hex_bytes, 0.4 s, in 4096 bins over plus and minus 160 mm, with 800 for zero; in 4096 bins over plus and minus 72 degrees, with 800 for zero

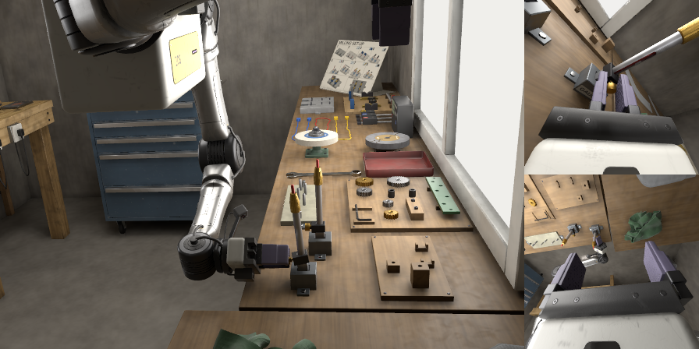R 177 67 771, 0 100 0, -10 0 -99, 94. L 8 493 920, 99 0 -13, -10 -66 -74, 17. Camera 555, -2 33 94, 100 7 0

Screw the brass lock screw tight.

800801800800800800000803805802804800CA4E48
